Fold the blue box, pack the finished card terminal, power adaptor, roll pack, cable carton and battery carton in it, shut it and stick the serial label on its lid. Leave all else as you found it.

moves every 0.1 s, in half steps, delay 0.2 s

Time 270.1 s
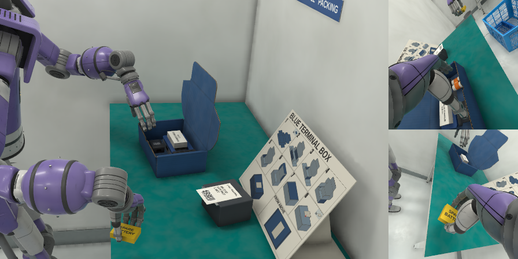C527 R470685465500600500524500597040t515519624i521574625m504574626r488573622e396640451 L464675599520598508454502589096t515514622i521393624m504393625r488392621e383645650

hold
hold
hold
hold
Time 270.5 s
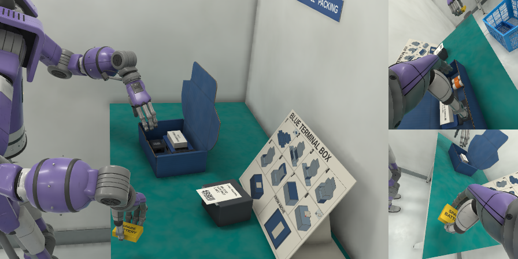C527 R471685466500600500525500597040t516519624i521574626m504574625r487573622e397640452 L465675599520598508454502589096t515514622i521393624m504393625r488392621e383645651

Rt500511498
hold
hold
R508494531502508500500 L498498512494490503500t500504497i500496497m500495497r500496498
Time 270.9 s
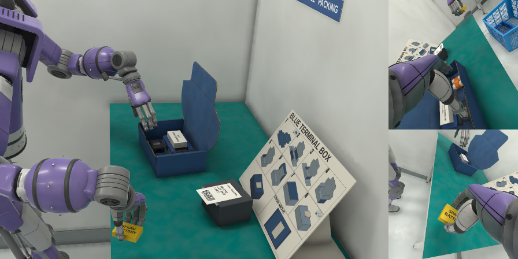C527 R471685466500600500525500597040t516519624i521574626m504574625r487573622e397640452 L465675600520598508454502589096t515514622i521393624m504393625r488392621e383645651

R519488564504518499500 L495494527489480508500t500510495i500489494m500490494r500491494
R523484580504520497500 L495492535487476510500t501514492i500485490m500485490r500487491
R525484579504520497500 L497490535487476510500t502517488i500483487m500484488r500485489
R528486575504520499500 L498492533487476508500t500512491i500488490m500488491
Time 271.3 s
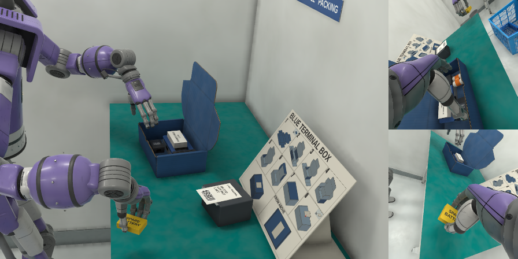C527 R474683477501600502534498594040t516519624i521574626m504574625r487573622e396643454 L464674604515599504443506582096t515522618i521384618m504384619r488384615e380645653

R529488571504518499500 L500494530487476508500m500493494r500492494
R530492573502518498500 L498494533487474510500
R532494574502516498500 L498492533487474510500t499502497
R534494574502516498500 L500492528487476508500t500501498
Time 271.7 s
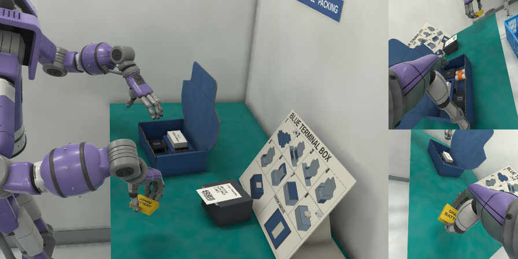C527 R481681496501600503549497587040t516519624i521574626m504574625r487573622e400647459 L463672612507600495427509567096t515534609i521372608m504371610r488371606e376645655

R538492572502516498500 L499492524487476508500
R539492569502516500500e539520539 L501494522487476510500
R542492571500516500500 L503494520487476510500
R542494571500516498500 L502494516487476508500
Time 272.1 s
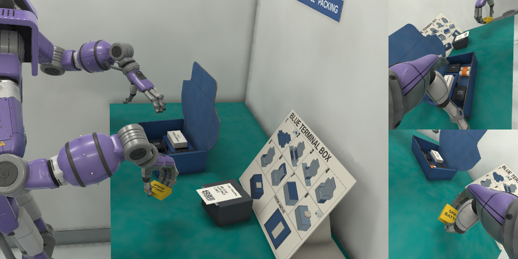C527 R490679512502600504559496580040t516519624i521574626m504574625r487573622e408651466 L463671617502599485415510552096t515535607i521372608m504371609r488371606e374645656

R540494571502516498500 L502492514487476508500
R538494572502516500500t499512498i500493499r500498499 L503492510485476506500
R538496574500516498500 L503492508484476502500
R532496572500516498500 L505494505484478500500
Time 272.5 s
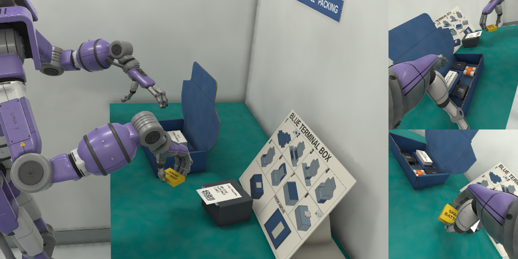C527 R498678526502600504568496573040t516519624i521574626m504574625r487573622e418654476 L463669619501597476407509536096t515535607i521372608m504371609r488371606e372645656

R526496571502516498500 L505494505484478498500
R524498572502516498500 L507492505484478498500
R520500574500516500500 L507494507484478498500
R512500575500516500500t500511499r500499500e515510569 L507494509484476498500
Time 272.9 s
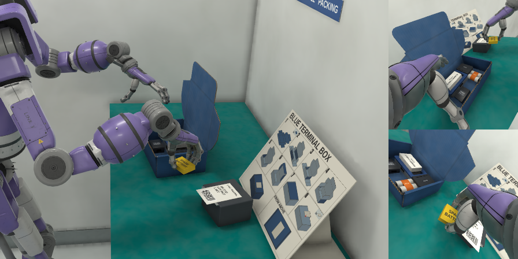C527 R505678544504600504577495563040t515519624i521574626m504574625r487573622e425656489 L465667620507593463402514516096t515535607i521372608m504371609r488371606e368648654

R504500576500516500500 L507494509482476498500
R495500581500516500500 L507492507482478498500
R491500588500516500500t500510498i500494499m500498500 L509494505484478498500
R492498592498516500500t500508498i500495499r500499500e519490552 L511496507484478498500
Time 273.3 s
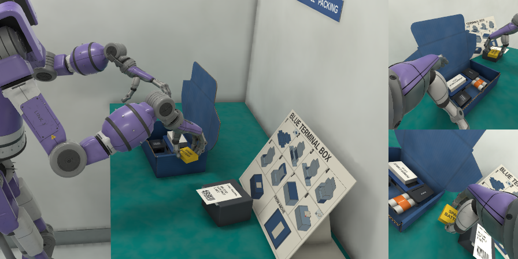C527 R505678559503600503584496554040t515519625i521573626m504574625r487573622e427658504 L467666621515588454401516498096t515535607i521372608m504371609r488371606e365650652

R492498596498516502500t500507499i501496500m500499500e535478538 L511496507482476498500
R495502585498516502500t500506499e536474532 L511496507482476498500
R494508573500514502500t500510498i500495499m500498499e530478532 L509498507484478500500
R496510561500512500500t500509499e524480531 L509496505484478500500
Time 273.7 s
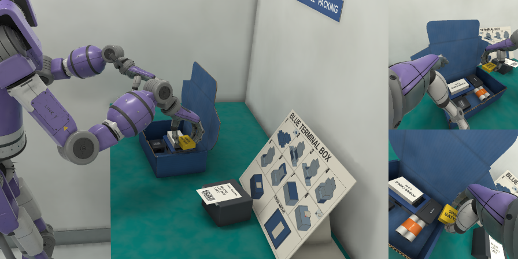C527 R504678579502600501590498543040t515518624i522574626m504574626r487573622e434654514 L470665622525580446403515478096t515535607i521372608m504371609r488371606e363654648

R498522549500512502500e520482526 L510496503484478498500
R503548536500510502500t500510499i500494499e511488521 L512496502484478498500
R505570526500508502500t501513498i500493499m500497500 L513496504484476498500
R502550514500504502500 L513496504484476498500
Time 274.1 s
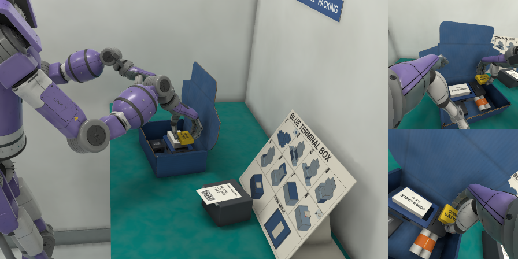C527 R504684590501600501594499535040t515519624i521574625m504574625r487573622e438650520 L472663623535573441409512461096t515535607i521372608m504371609r488371606e363657642

Rt501512498 L513496504482478498500
R500502500t500511498 L515494504482478498500
Rt500509498i500494499m500498499 L514496502484476498500
Ri500495499 L515496504484476498500
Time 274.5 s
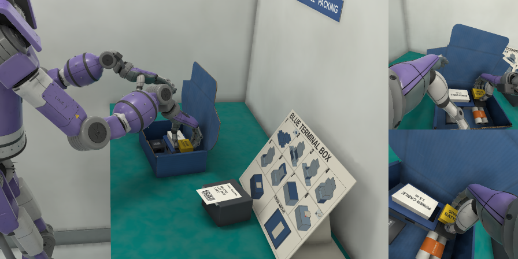C527 R504690592500600501594500533040t515519624i521574626m504574626r487574622e437651523 L476662624547563439419505442096t515535607i521372608m504371609r488371606e363661635

Rt500508499 L515496504484478500500
Rt501510499i500494499 L508498503490488499500
Rt501514498i499492499m500497500
Rt501515497r500498499
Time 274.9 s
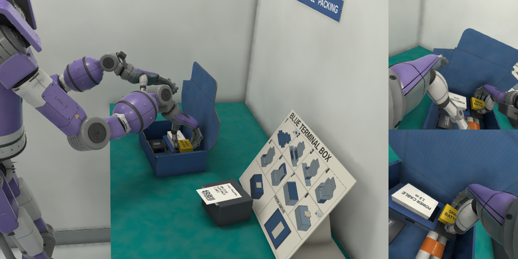C527 R504690592500600501594500533040t515519624i522574625m504574625r487574622e437651523 L479661625556557439426500432096t515535607i521372608m504371609r488371606e365664628

Rt501514497m500496499
Rt501511498i500493499m500497499
R499510496t500509499i500494499r500499500
R497522494t500508499
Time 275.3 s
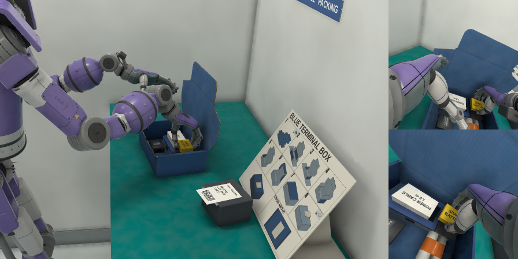C527 R504690592500600501594500533039t516520624i521574626m504574626r487573621e437651523 L479661625556557439426500432096t515535607i521372608m504371609r488371606e365664628

R497524496m500498500
R500518498
R500514498
R500510498
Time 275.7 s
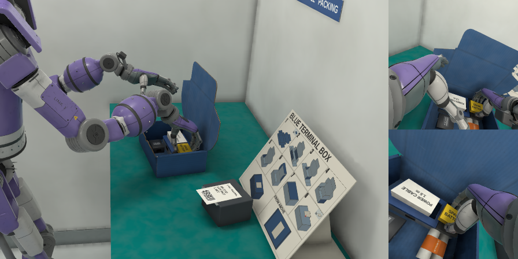C527 R503695591500600501594500533040t516519624i521574626m504574626r487573622e435652522 L479661625556557439426500432096t515535607i521372608m504371609r488371606e365664628

Rt499508499
Ri500495499
Rt499507499
Rt500507499
Rt500505499i500496499m500499499r501500500
R500504500t500502500i500499500m500499500r501500500
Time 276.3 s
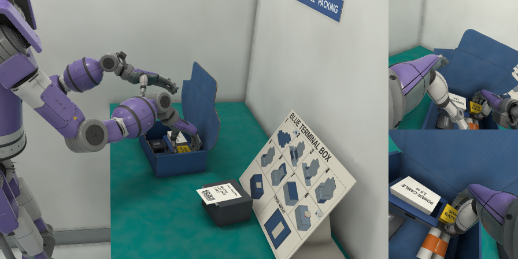C527 R503696591500600501594500533041t515519624i521574625m504574626r488574622e435652522 L479661625556557439426500432096t515535607i521372608m504371609r488371606e365664628

R500506500t500499500i500501500m500501500r500501500
Rt500499500m500502500r499501500
Rt500498500i500502500m500502500r499502500
Rt500498500i500503500m500503500r500503500
Rt500494500i500506500m500508500r500507500
Rt500493500i500507500m500509500
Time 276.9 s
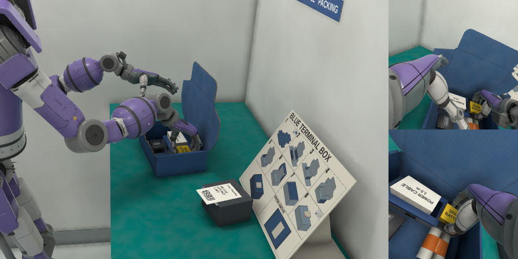C527 R503697591500600501594500533045t515517624i521577625m504576625r487576622e435652522 L479661625556557439426500432096t515535607i521372608m504371609r488371606e365664628

Rt500493500i500506500m500508500
Rt500499500i500504500m500505500r501500500
R498486498t500497500i500508500m500510500r500505500
R491464495t500492500i500514499m500516500r500510500
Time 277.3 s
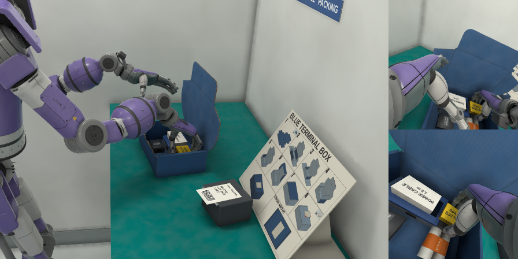C527 R503697591500600501594500533057t515510624i521583625m504582625r488581622e435652522 L479661625556557439426500432096t515535607i521372608m504371609r488371606e365664628

R476446489500498498500t500487500i500515500m500516500r500516500e506498469
R455442484501496494500t500483500i500514500m500514500r500514500
R457442483503494494500t500484498m500511500r500516500
R478440489505492491500i500506499 L500500500
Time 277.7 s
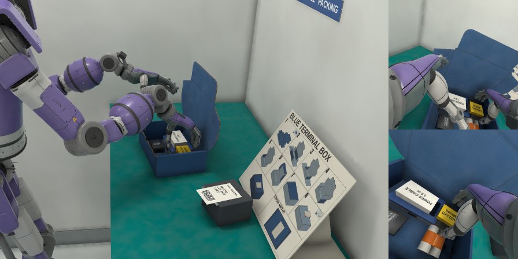C527 R498686589503600501594497535086t515498625i521600625m504599625r487596622e435653516 L479661625556557439426500432096t515535607i521372608m504371609r488371606e365664628

R495440495505490491500t500495499
R499442494503490492500e515488478
R501440492505490489500
R501444494505490491500
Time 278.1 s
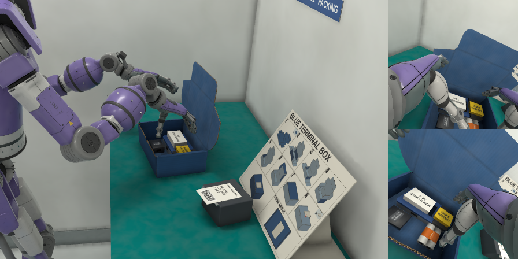C527 R495672587511599505590488541096t515487623i521605624m504606625r487606622e436652510 L479661625556557439426500432096t515535607i521372608m504371609r488371606e365664628

R501442496503492492500 L501506494
R502440502503492494500 L504512487
R504440503503492496500 L508516483
R508440501503492496500 L508514485
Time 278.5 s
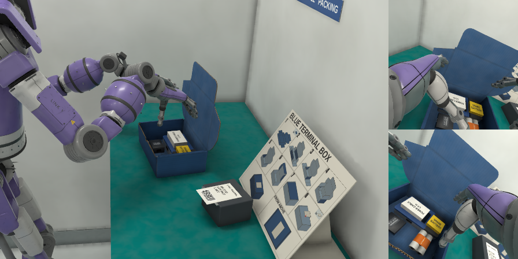C527 R496660586516598509587482546096t515488623i521605624m504606625r487606622e439650508 L479662624556557439426500432096t515535607i521372608m504371609r488371606e365664627

R510440499503492496500 L508514487
R510440501501492496500 L508514485
R510440503501494496500 L510512487
R511442507503494496500 L513510488e510500497
